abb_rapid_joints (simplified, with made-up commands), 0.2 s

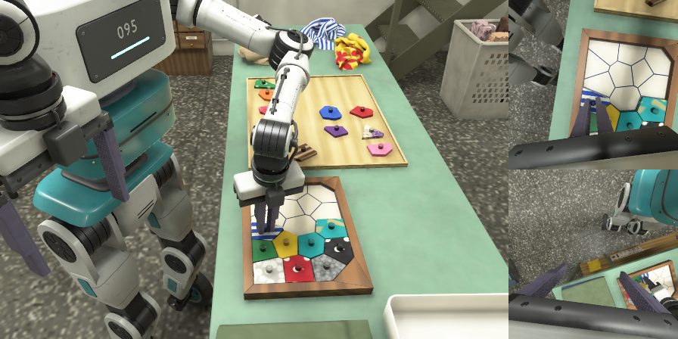R joints 114 75 -84 130 -65 108 -120, 300 -300 310, 0 0 -100, 0 100 0, 128. L joints 70 12 -89 87 75 -93 32, 404 23 41, -10 10 -99, 70 72 0, 13. Torso joints 401. Base. Camera 662 -503 687, -36 68 -64, 89 46 -2
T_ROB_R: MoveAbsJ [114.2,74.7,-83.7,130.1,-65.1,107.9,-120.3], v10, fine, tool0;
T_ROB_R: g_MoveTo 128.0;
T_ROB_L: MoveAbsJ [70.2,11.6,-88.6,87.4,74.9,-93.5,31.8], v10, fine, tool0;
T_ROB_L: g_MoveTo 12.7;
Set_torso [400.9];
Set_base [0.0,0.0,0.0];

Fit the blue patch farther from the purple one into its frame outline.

T_ROB_L: g_MoveTo 31.7;
Set_base [-0.1,-0.1,0.0];
